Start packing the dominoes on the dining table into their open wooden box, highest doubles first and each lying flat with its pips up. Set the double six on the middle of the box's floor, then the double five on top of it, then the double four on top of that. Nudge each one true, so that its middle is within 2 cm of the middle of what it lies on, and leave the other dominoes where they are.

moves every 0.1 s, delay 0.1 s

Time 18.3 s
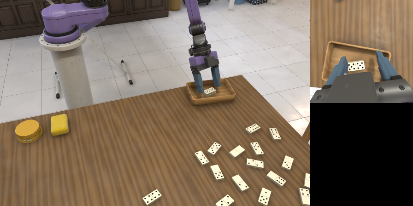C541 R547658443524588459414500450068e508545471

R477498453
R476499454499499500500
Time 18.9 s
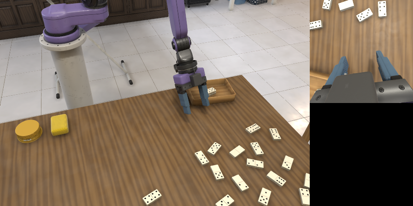C541 R531657413526587458415500448068e499543448

R477500454499498500500
R477500454
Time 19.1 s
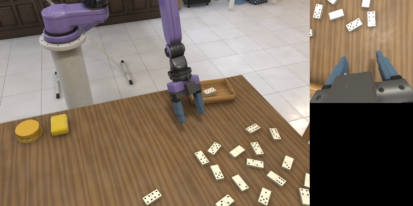C541 R526657403526587458415500447068e495543439

R477500453499499499500
R477500453
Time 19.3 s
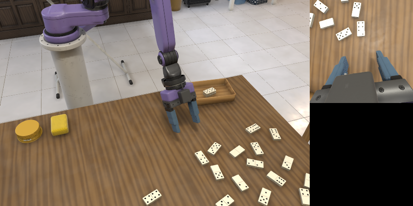C541 R521657393527586458416500446068e490543431

R477501454499499500500
R478502454
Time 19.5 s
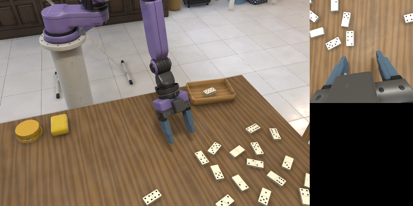C541 R516657382528586457416501446068e486544424

R477503454499499500500
R477504454499498499500
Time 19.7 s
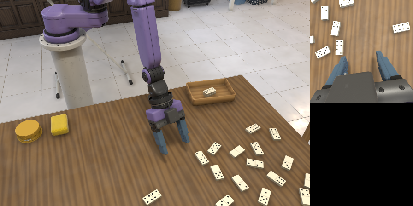C541 R511657372528586457416500445068e481545417

R477505454
R478507456499499500500
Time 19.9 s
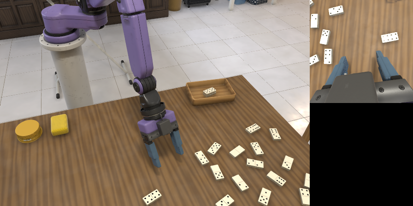C541 R505658362529585457417500444068e477547409

R481509461499499500500
R484512469
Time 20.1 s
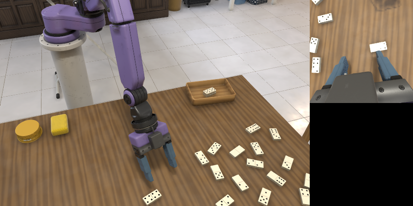C541 R500659352530585457417500444068e472549401

R489512479499500499500
R495511489
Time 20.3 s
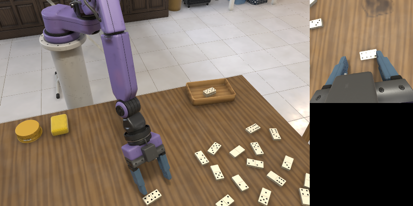C541 R497662345530585457418500443068e469552395

R498507496
hold
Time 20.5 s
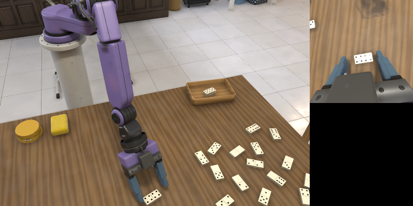C541 R495665342531585456418500443068e468555393

hold
R500500500
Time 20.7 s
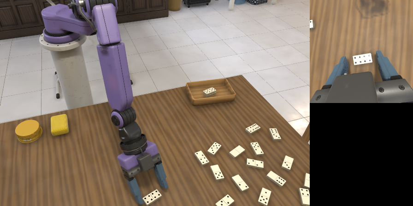C541 R495665342531584456418500443068e468555392

R500501500
R501506499
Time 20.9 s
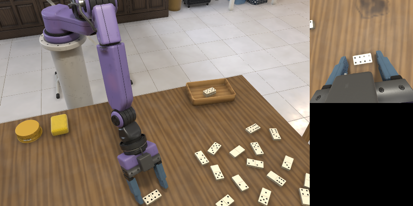C541 R495665342531584456418500443068e468555392

R502510498
R502508498
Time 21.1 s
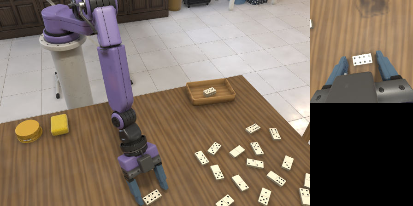C541 R495667342531584456418500443068e468556392

R501505499500499500460
R500502500500499500460
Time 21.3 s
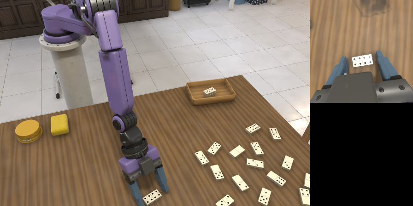C541 R496669341531584456418500443068e468558392

R500501500500500500460
hold
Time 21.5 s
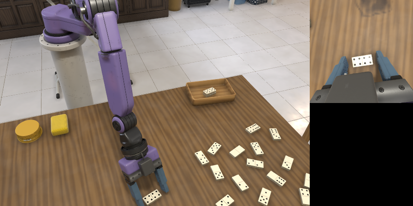C541 R496669341531584456418500442068e468559391

R500500499500500500460
R500500499500500500490
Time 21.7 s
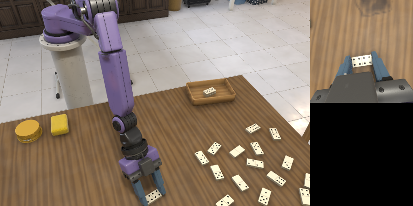C541 R496669341531584456418500443047e468559391

R500500500500500500490
R500500501500500500490
R500500500
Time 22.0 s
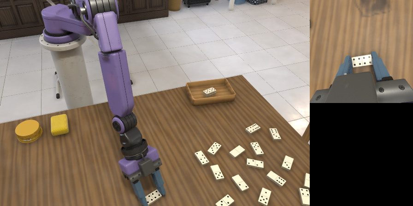C541 R496669341531584456418500443047e468559391

hold
hold
hold
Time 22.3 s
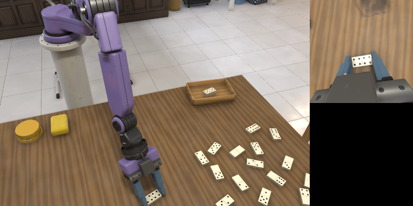C541 R496669341531584456418500443047e468559391

hold
R503490505
R506480512
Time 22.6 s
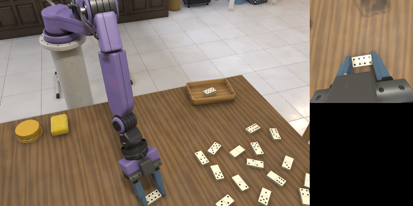C541 R496669341531584456418500443047e468559391

R512477525500501500500
R518480536
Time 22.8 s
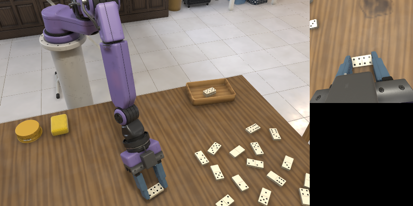C541 R497663345531584456418500443047e469555394

R522485544e519484541
R523489548500501500500e520488543
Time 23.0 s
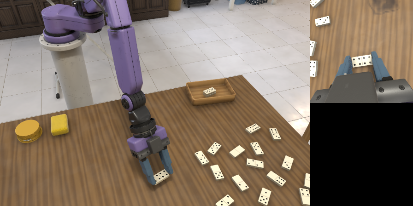C541 R502659353531584456417500444047e472550400

R524492550
R525494549500501500500
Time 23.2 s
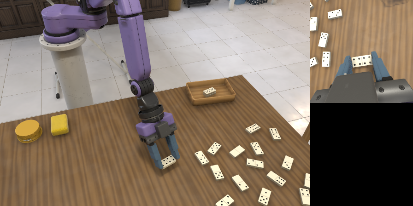C541 R507657364530584455417500444047e477547410

R525497549
R525497549500502500500
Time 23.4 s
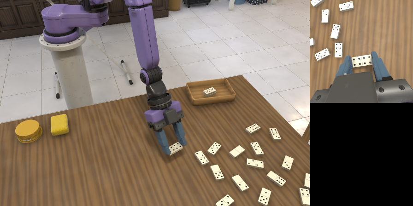C541 R513656375530584455417500445047e481545418

R525498551
R525499551
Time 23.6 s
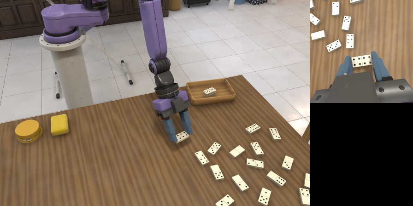C541 R518655386529584455416500446047e486544426

R525500549501501500500
R525501549
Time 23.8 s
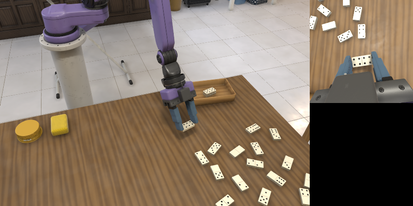C541 R524655397529584455416500446047e491543435

R525501550500501500500
R524501551500501500500
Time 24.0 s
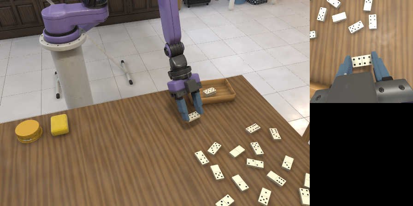C541 R529655408529584455415500447047e496543443

R524501550500501500500
R525502549500501500500
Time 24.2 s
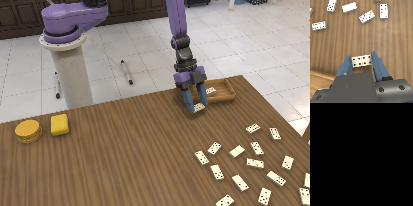C541 R535656419528584454415500448047e500543452

R525502550500501500500
R525503549500501500500
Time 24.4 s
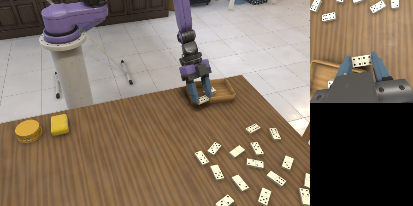C541 R540656430528584454415500448047e503544461

R522504543501502500500
R517505536
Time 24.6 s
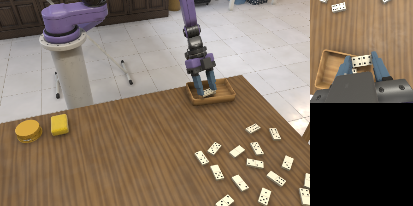C541 R546657441527584454414500449047e506545470

R513506526
R509506517
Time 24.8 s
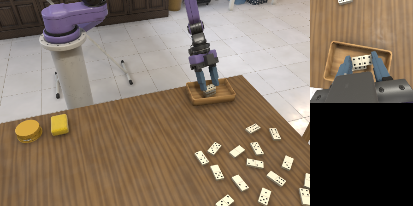C541 R549658448527585454414500450047e508547476

R504504508
hold
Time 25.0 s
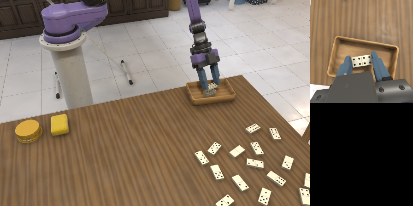C541 R551659451527585454414500450047e509548479

hold
hold
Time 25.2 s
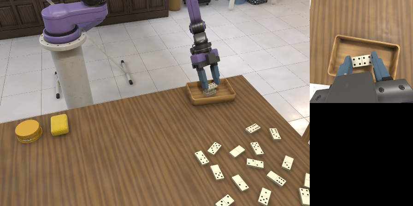C541 R551659451527585454414500450047e510549479

hold
R500505500
R499510501
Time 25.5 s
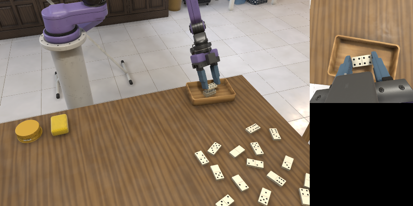C541 R551660451527585454414500450047e510549479

R499510501
R500507500
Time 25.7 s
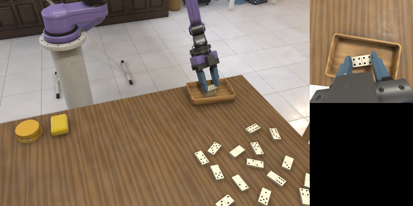C541 R551662451527585454414500450047e510551479

hold
hold
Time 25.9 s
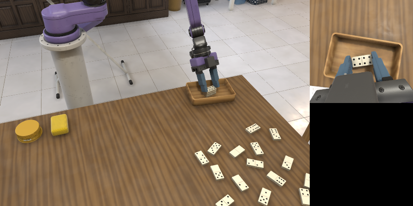C541 R551663451527585454414500450047e511552479

R500500501500500500521
hold
hold
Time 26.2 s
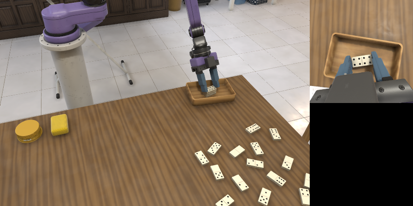C541 R551663451527585454413500450047e511552479

hold
hold
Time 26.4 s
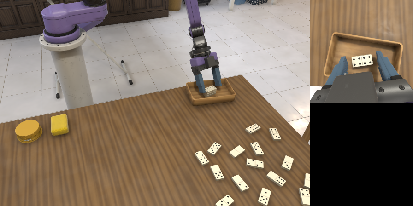C541 R551663452527585454414500450068e511552479

R500499499
hold
R500500500
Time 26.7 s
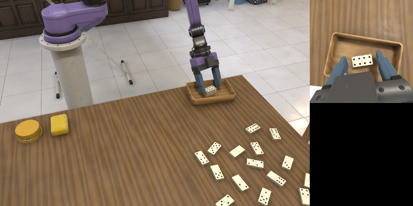C541 R551663451527585454414500450068e511552479

hold
hold
R500489501
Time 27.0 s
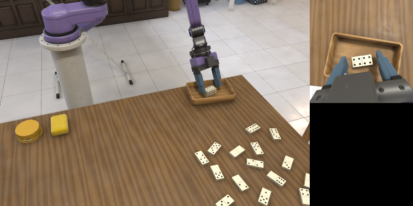C541 R551663451527585454414500450068e511552479

R499478502
R497467504
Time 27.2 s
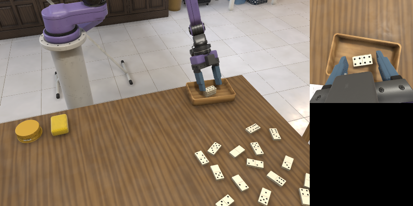C541 R551660452527585454414500450068e510550479

R495461507500500500526
R494462510
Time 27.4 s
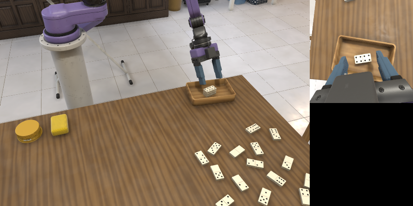C541 R550652453527585454414500450068e507544480

R493468511
R494477510
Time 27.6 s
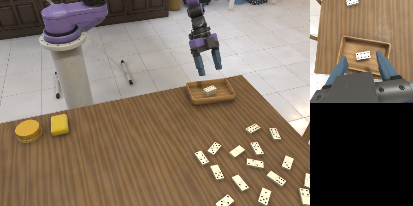C541 R548644455527585454414501450068e503537482

R496485508
R498492504
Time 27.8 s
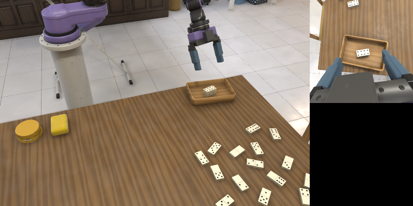C541 R547639457527585454414500450094e499533483

hold
hold
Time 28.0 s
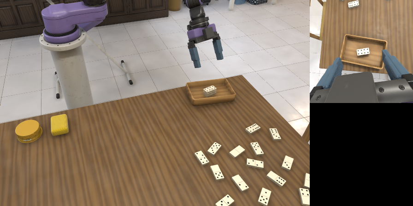C541 R547638458527585454414500450094e498531484

hold
hold
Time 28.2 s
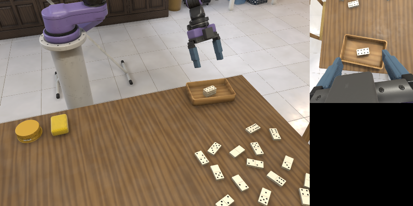C541 R547638458527585454414500450094e498531484

hold
hold
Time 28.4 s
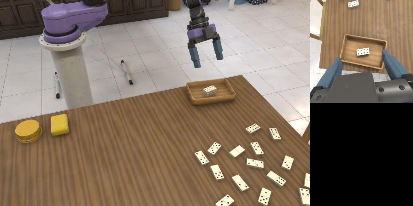C541 R547638458527585454414500450094e498531484

hold
hold
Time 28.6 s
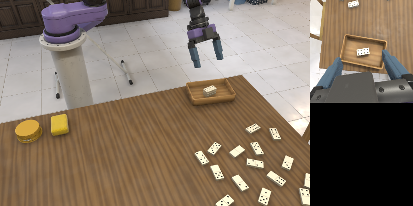C541 R547638458527585454414500450094e498531484

hold
hold
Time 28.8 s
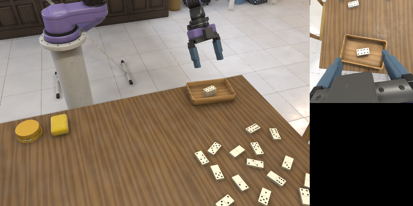C541 R547638458527585454414500450094e498531484

done
